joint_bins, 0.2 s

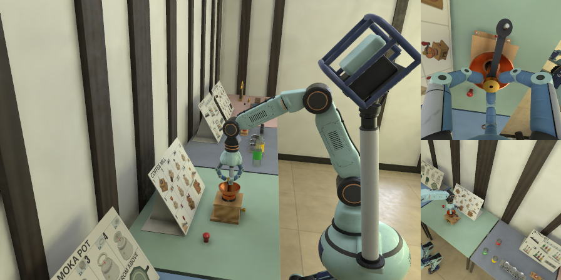R joints -4 11 100 0 57 -170, 450 31 169, 0 1 -100, -99 11 0, 31, tips 0 -23 132, 21 12 132, -20 12 133. Torso joints 176. Base. Camera 74 1262 855, 33 -87 -36, -93 -37 3

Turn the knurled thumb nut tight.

128 128 128 128 128 128 52 128 129 129 127 127 128 129 127 129 128 128 128 128
